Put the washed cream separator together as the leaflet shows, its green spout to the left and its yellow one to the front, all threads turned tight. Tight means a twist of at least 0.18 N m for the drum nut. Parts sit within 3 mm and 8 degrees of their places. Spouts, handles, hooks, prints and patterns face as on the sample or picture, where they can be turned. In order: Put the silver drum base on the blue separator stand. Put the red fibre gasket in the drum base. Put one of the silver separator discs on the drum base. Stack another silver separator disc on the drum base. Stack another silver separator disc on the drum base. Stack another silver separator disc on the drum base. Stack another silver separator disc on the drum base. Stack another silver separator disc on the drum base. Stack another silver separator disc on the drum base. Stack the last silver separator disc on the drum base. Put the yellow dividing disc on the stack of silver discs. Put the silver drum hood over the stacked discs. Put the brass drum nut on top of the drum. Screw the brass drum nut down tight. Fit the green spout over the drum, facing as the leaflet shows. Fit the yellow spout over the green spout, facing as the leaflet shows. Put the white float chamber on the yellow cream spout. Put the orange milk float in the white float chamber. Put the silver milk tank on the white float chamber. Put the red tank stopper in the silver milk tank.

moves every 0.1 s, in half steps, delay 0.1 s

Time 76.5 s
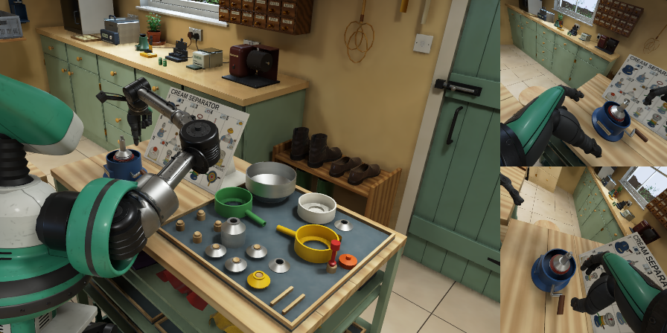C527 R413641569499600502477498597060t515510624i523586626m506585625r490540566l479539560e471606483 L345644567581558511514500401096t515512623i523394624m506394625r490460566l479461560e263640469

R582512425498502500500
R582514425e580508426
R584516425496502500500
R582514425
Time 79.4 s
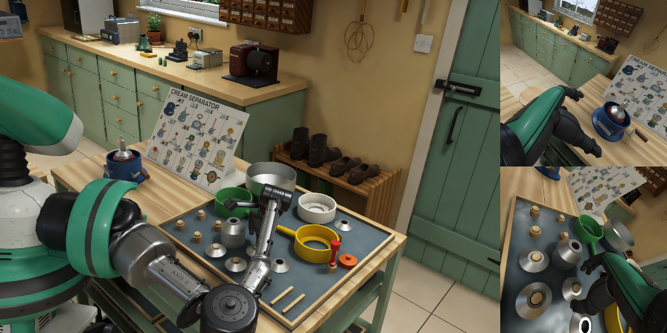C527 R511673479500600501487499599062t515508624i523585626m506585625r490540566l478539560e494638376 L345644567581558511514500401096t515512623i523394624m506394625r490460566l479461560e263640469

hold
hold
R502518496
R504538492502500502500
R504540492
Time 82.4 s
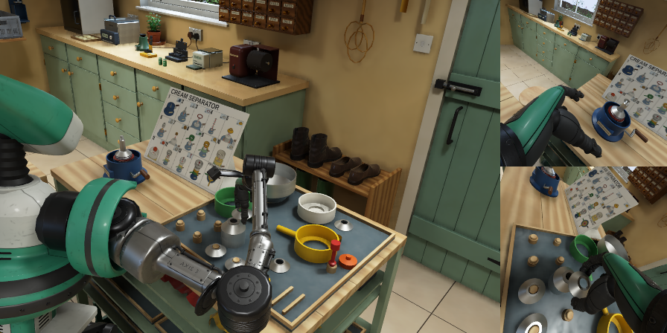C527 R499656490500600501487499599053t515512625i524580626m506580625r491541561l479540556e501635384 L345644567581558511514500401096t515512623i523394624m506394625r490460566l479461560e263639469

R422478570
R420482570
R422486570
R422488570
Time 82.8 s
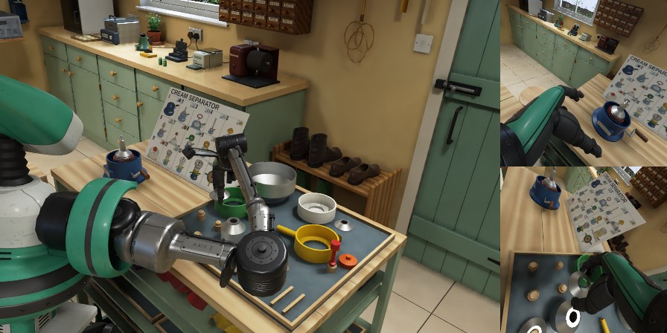C527 R482652505499600501487499599053t515513625i524580626m506580625r491541561l479540556e508628401 L345644567581558511514500401096t515512623i523394624m506394625r490460566l479461560e263639469

R422486570
R422486570500500500500
R422486570e497466606
R422488570e487466602
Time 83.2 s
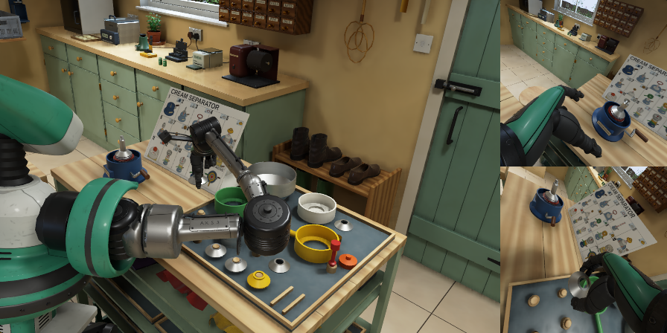C527 R463648522499600500487500599053t515513625i524580626m506580625r491541561l479540556e511620428 L345644567581558511514500401096t515512623i523394624m506394625r490460566l479461560e263639469

R422486572e479464599
R422488572
R422486570
R422486570
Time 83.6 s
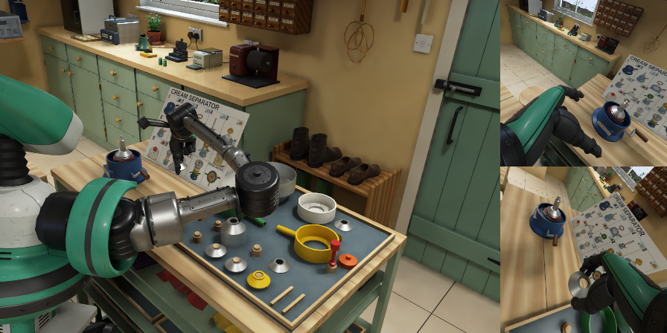C527 R446646538499600500487500599053t515513625i524580626m506580625r491541561l479540556e504613450 L345644567581558511514500401096t515512623i523394624m506394625r490460566l479461560e263639469

R422486570
R422486572
R422486572500500498500e432474578
R422486572
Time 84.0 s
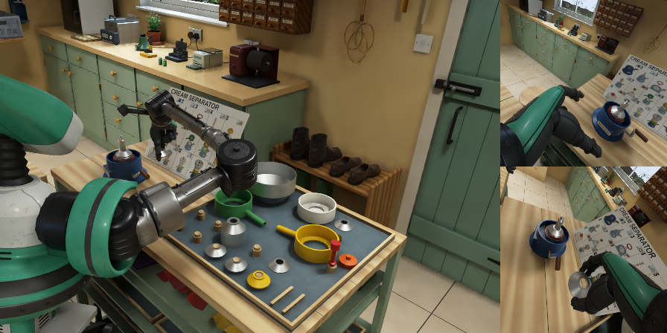C527 R429643554500600500487500599053t515513625i524580626m506580625r490541561l479540556e491609469 L345644567581558511514500401096t515512623i523394624m506394625r490460566l479461560e263639469

R422486572502500500500
R422488572
R424486572
R424486572e400492551
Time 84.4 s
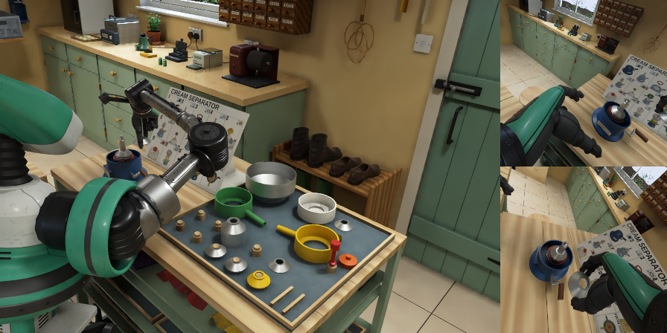C527 R412640569500600499487501599053t515513625i524580626m506580625r491541561l479540556e472606483 L345644567581558511514500401096t515512623i523394624m506394625r490460566l479461560e263639469

R424490572e393492543
R428498566
R440508556
R463520539
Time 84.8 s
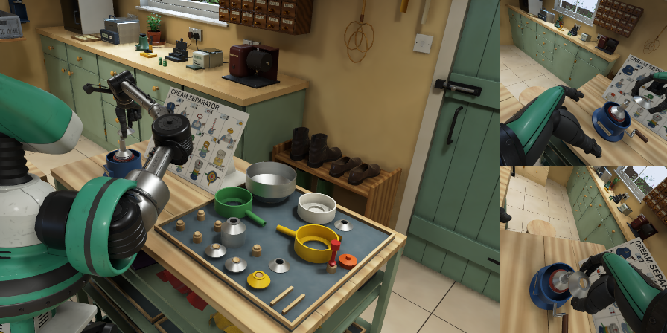C527 R396640583500600499487501599053t515513625i524580626m506580625r490541561l479540556e449607491 L345644567581558511514500401096t515512623i523394624m506394625r490460566l479461560e263639469

R483522521
R498516508
hold
hold
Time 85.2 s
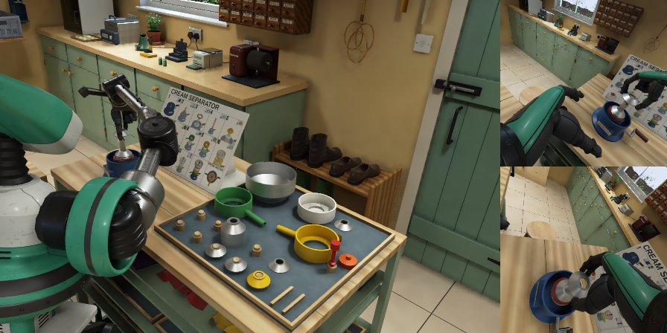C527 R394643586500600500487500599053t515513625i524580626m506580625r491541561l479540556e445609492 L345644567581558511514500401096t515512623i523394624m506394625r490460566l479461560e263639469

hold
hold
R502500500
hold
hold
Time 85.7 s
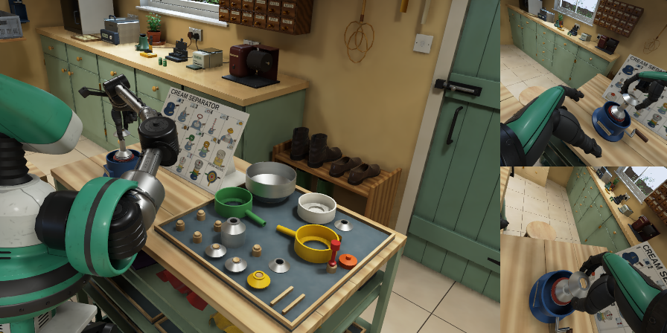C527 R394643586500600500487500599053t515513625i524580626m506580625r491541561l479540556e445609492 L345644567581558511514500401096t515512623i523394624m506394625r490460566l479461560e263639469

hold
R500518498500500504500t501508499i499496499m501496499r499500498l500500499
R500534498502500506500t501509499r499500497l500500498
R502536498t501510499i499496499m500495499
R502528498m500495500r500501497l500501498
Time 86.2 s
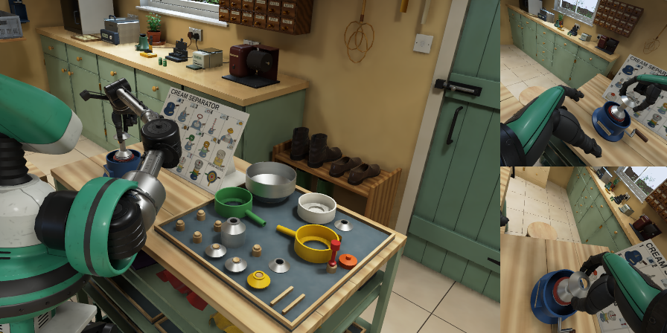C527 R394648585497600501487499599052t516513624i523580625m507580625r490541559l479540554e448611492 L345644567581558511514500401096t515512623i523394624m506394625r490460566l479461560e263639469

R500524498l500501498
R500522498
R500530500
R500540500t500509499r500501499l500501499
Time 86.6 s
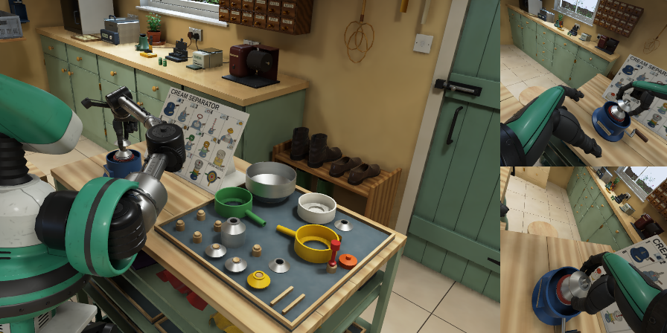C527 R394653585497600501487499599052t516513624i523580625m506580626r490542557l478541552e449613492 L345644567581558511514500401096t515512623i523394624m506394625r490460566l479461560e263639469

R500538500e504510502
R500526500t500507499i500497500m500496499
Rt500502500i500499500m500499500l500499500
R500502500t500499500i500501500m500501500r500499501l500499501
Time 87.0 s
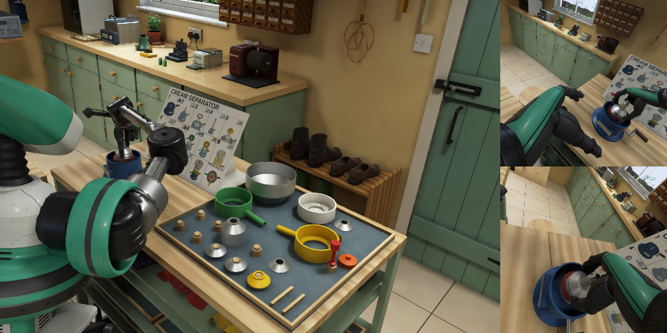C527 R394661585498600501487499599052t516513624i523580625m506579626r490543556l478542551e450616493 L345644567581558511514500401096t515512623i523394624m506394625r490460566l479461560e263639469

Rt500499500i500501500
Rt500498500i500502500m500502500
Rt500498500i500503500m500503500
R500498498t500495500i500506500m500507500r500500501l501500501
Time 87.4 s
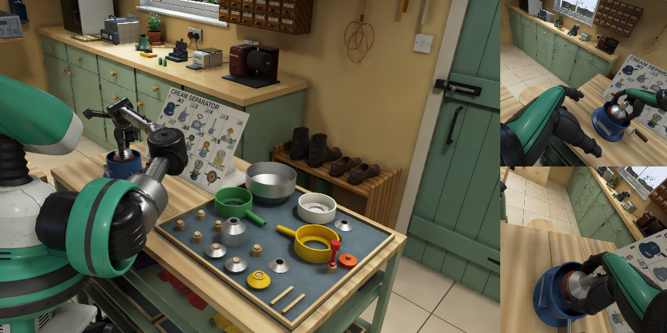C527 R394661585497600501487499599056t516511624i523582625m506581626r490542557l478541552e450616493 L345644567581558511514500401096t515512623i523394624m506394625r490460566l479461560e263639469

Rr500500502l501499504
Rt499497500i500503500r500499506
Rl500500503
Rr500500504l500500502
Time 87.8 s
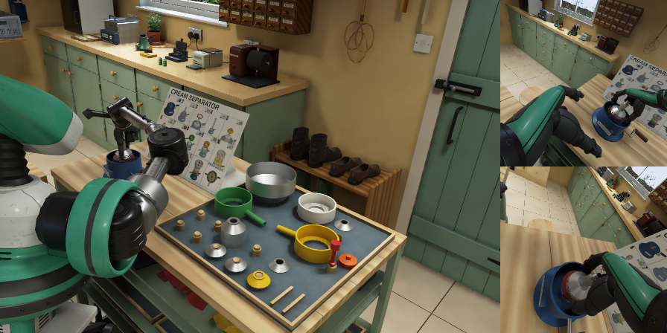C527 R394661585497600501487499599066t515506624i523587625m506588626r490541561l478540556e450616492 L345644567581558511514500401096t515512623i523394624m506394625r490460566l479461560e263639469

Rr500500502l500500502
Rr500500502
hold
Rm500500499r500500502l501500501
R500496500
R500474500
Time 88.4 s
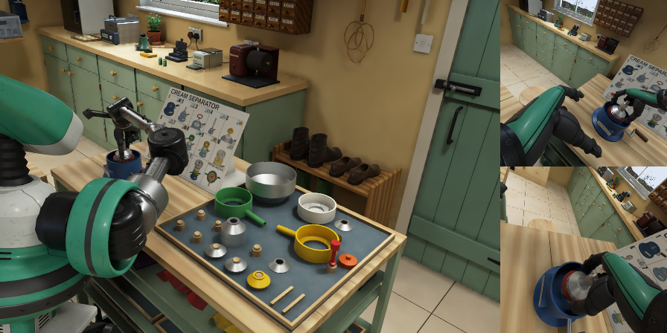C527 R394661585497600501487499599067t515506624i523587625m506588625r490541566l478540558e450616492 L345644567581558511514500401096t515512623i523394624m506394625r490460566l479461560e263639469

R500446500l500499501
R502418498500498500500
R506404490500496500500t500502500i500498500m500498500
R527418467500492500500t500506500i500496500m500497500r500500499e541462483
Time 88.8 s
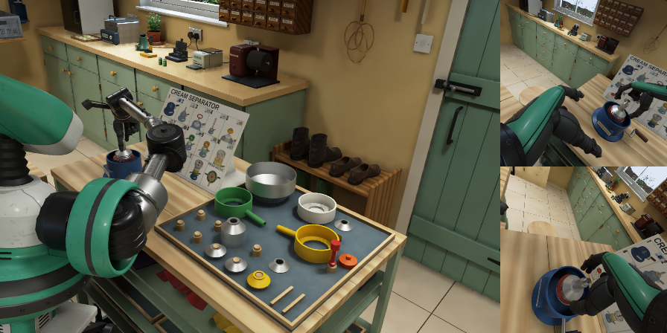C527 R394648585497600501486499599067t515506624i523587625m506588625r490541566l479539559e449610492 L345644567581558511514500401096t515512623i523394624m506394625r490460566l479461560e263639469

R552442444500488500500t500502500i500498500m500498500r500499500e585466471
R568474426500486500500
R573498418500484500500
R573516416498482500500
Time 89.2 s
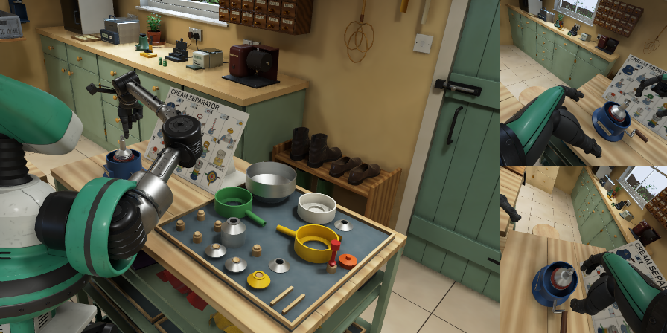C527 R405637573497600502477498597061t515509624i523585625m506585625r490540566l478539560e470606484 L345644567581558511514500401096t515512623i523394624m506394625r490460566l479461560e263639469

R571524416498480498500
R571528416498478498500
R571528418498478500500e584522429
R571530418496478500500
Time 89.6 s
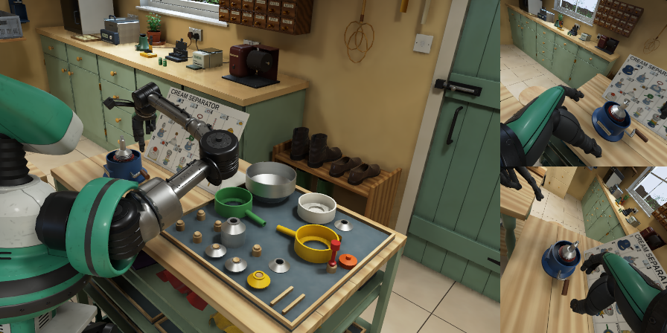C527 R420642555498600502463497593062t515509624i523585625m506585625r490540566l478539560e490611470 L345644567581558511514500401096t515512623i523394624m506394625r490460566l479461560e263639469

R571528416498476500500
R569528418498474500500
R569530418498474500500
R569530418498474500500
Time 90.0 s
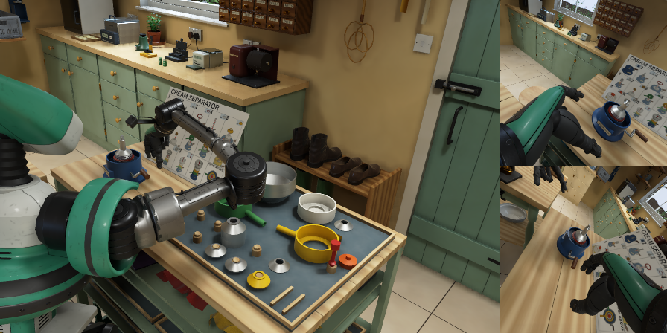C527 R433647540498600502449498586062t515509624i523585625m506585625r490540566l478539560e501616456 L345644567581558511514500401096t515512623i523394624m506394625r490460566l479461560e263639469

R571530418498474500500
R571528418498474500500
R569528418498474500500
R569528418498474498500
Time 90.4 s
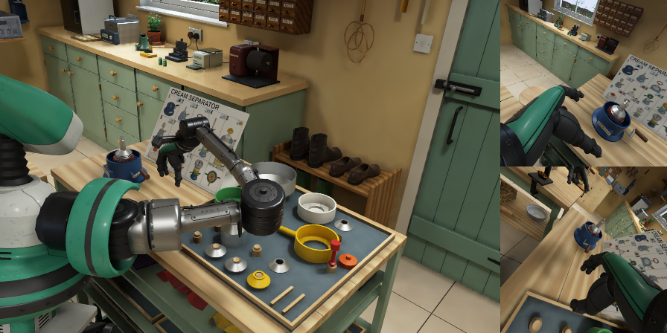C527 R450654520498600501432498574062t515509624i523585625m506585625r490540566l478539560e511623430 L345644567581558511514500401096t515512623i523394624m506394625r490460566l479461560e263639469

R571530418498474498500
R571530418498476500500
R569528418498476500500
R569528418496476500500e489508416
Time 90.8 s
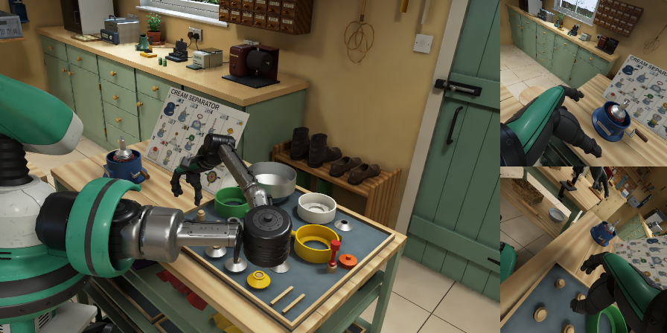C527 R463659505499600502421499562062t515509624i523585625m506585625r490540566l478539560e511625414 L345644567581558511514500401096t515512623i523394624m506394625r490460566l479461560e263639469

R571528418498478500500e482512421
R570528420498478500500
R571528418498480500500
R571530418498482500500
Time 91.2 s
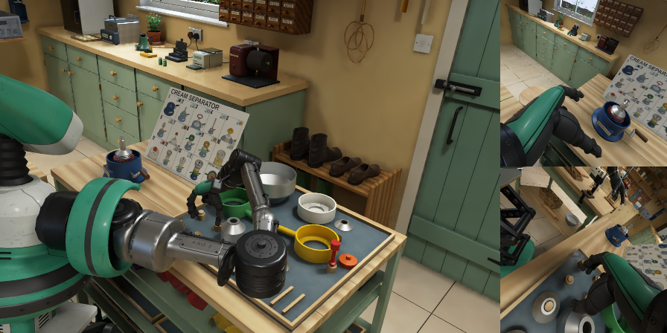C527 R478665488499600501412499548062t515509624i523585625m506585625r490540566l478539560e507627397 L345644567581558511514500401096t515512623i523394624m506394625r490460566l479461560e263639469

R568528420498484500500
R564528426498486500500
R558524434498488500500e479508465
R544518451498492498500
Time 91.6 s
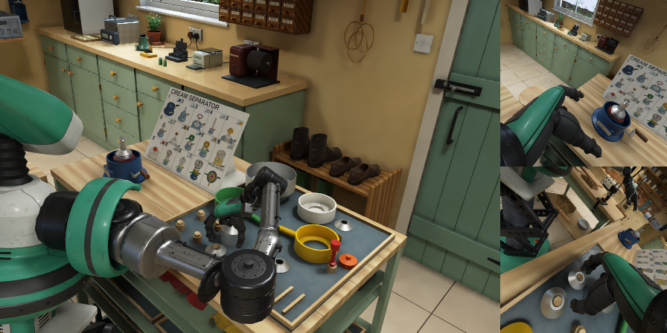C527 R493671469499600501407499536062t515509624i523585625m506585625r490540566l478539560e500628382 L345644567581558511514500401096t515512623i523394624m506394625r490460566l479461560e263639469

R527512467498494498500
R512506484
R504502494
hold
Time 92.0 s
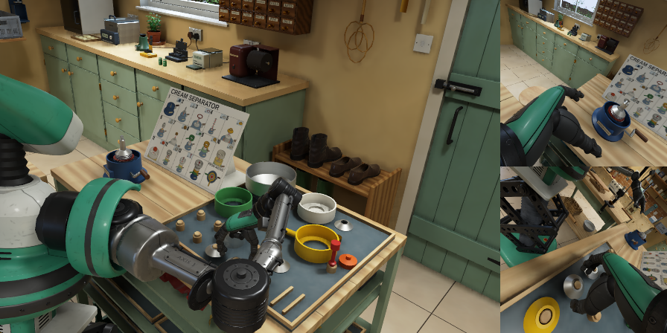C527 R498673463500600500405500533062t515509624i523585625m506585625r490540566l478539560e499628380 L345644567581558511514500401096t515512623i523394624m506394625r490460566l479461560e263639469

hold
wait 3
R498520504500500502500
R496538506502500504500
R496538504502500504500
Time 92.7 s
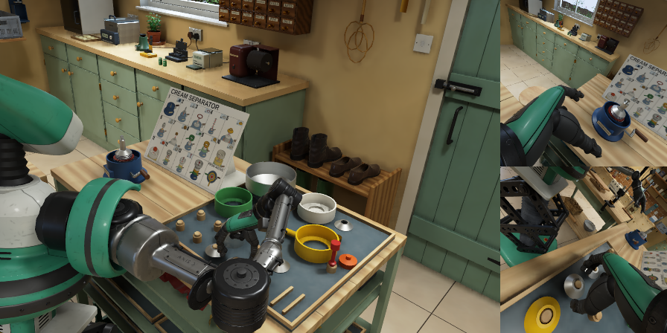C527 R498675463500600500406500533062t515509624i523585625m506585625r490540566l478539560e499628380 L345644567581558511514500401096t515512623i523394624m506394625r490460566l479461560e263639469

R498528500
R500514500
hold
R500500500
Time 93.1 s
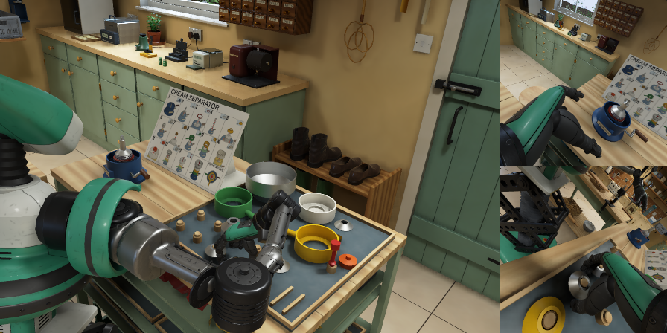C527 R498681464498600501406498533062t515509624i523585625m506585625r490540566l478539560e499628381 L345644567581558511514500401096t515512623i523394624m506394625r490460566l479461560e263639469

Rt500503500i500497500m500497500
Rt500505500i500495500m500495500
Ri500495500
Rt500504500i500495500m500495500
Rt500501500i500499500m500500501
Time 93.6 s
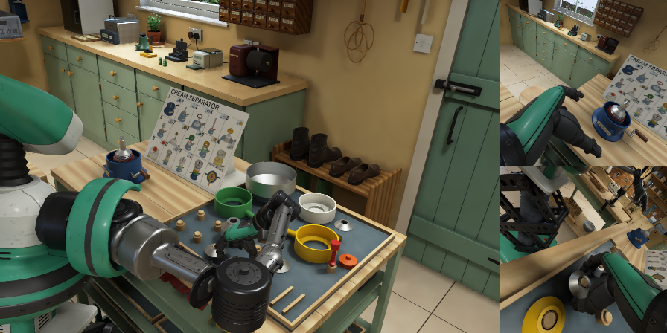C527 R498681464498600501406498533054t515512624i524580625m506580625r490540566l478539560e499628381 L345644567581558511514500401096t515512623i523394624m506394625r490460566l479461560e263639469

Rt500504500i500499500m500499500r500501498l500500499
Rt500505500r500500497l501500497
Ri500498500m500498499r500500497
Ri500497500r500500497l501500498
Rl500501498
Rm500498500r500501498
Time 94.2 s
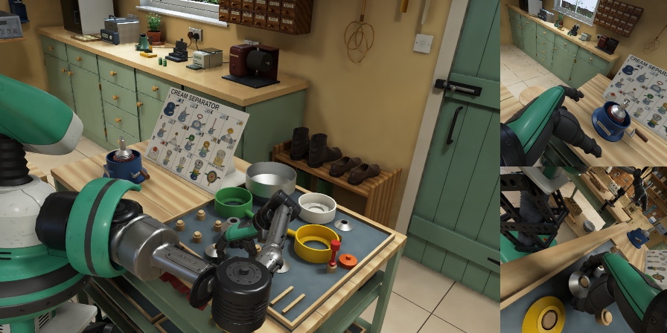C527 R498681464498600501406498533053t515513625i524580625m506580625r490540562l479539556e499628381 L345644567581558511514500401096t515512623i523394624m506394625r490460566l479461560e263639469

R500496500
R500478500
R496458504500502500500
R483438517500506500500
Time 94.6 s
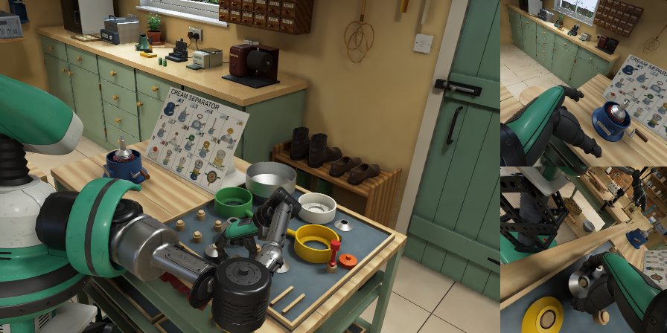C527 R498677464498600501406498533053t515512625i524580625m506580625r490541561l479540555e499628380 L345644567581558511514500401096t515512623i523394624m506394625r490460566l479461560e263639469

R467426537498510500500
R450430556498512500500
R440444570500514500500e527502549
R434458578500516500500
